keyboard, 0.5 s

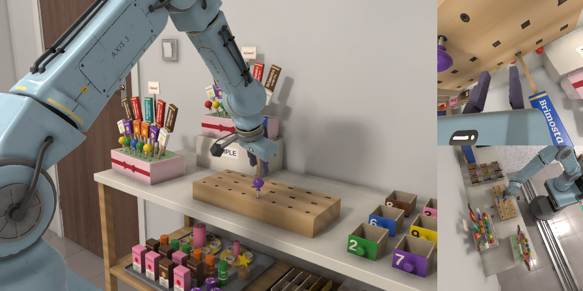R 94 277 921, 19 90 38, -58 -21 78, 33. Base. Camera 391, 0 25 97, 100 -1 0

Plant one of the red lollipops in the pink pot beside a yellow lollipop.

> d70 f8 w28 k5 q14 j9
